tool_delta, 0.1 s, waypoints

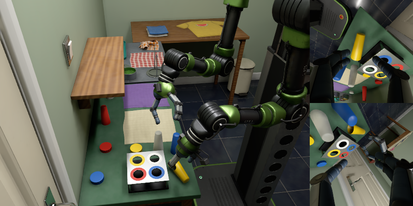R 43 603 746, 9 64 -76, 84 -46 -29, 66, tips 0 -42 145, 12 40 146, -12 40 146. L 93 699 612, -12 96 24, -80 4 -60, 52, tips 0 35 145, 12 -34 146, -12 -34 146. Base. Camera 800, 0 58 82, 100 1 0

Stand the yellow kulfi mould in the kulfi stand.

R498491477490491501501t500500500i500500500m500500500 L500488522483523514499t500500500i500501499m500501499 B500501500
